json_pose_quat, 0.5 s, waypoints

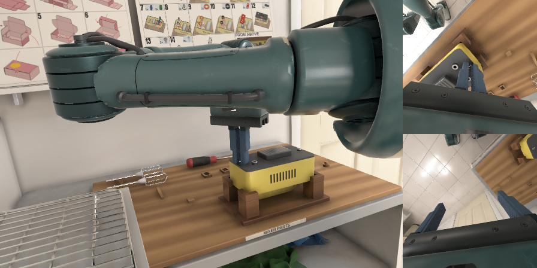R 416 -27 1236, 0 0 -100, 0 100 0, 110. L 288 376 1013, 0 0 -100, 40 92 0, 7. Base. Camera -270 352 1213, 95 18 -25, 16 -98 -9
{"right": {"position": [0.416, -0.027, 1.236], "rotation": [0.000, 0.000, -1.000, 0.000], "gripper": 0.110}, "left": {"position": [0.288, 0.376, 1.013], "rotation": [0.000, -0.204, -0.979, -0.002], "gripper": 0.007}, "base": [0.000, 0.000, 0.000]}

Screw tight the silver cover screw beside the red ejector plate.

{"left": {"rotation": [0.002, -0.204, -0.979, 0.000], "gripper": 0.022}}
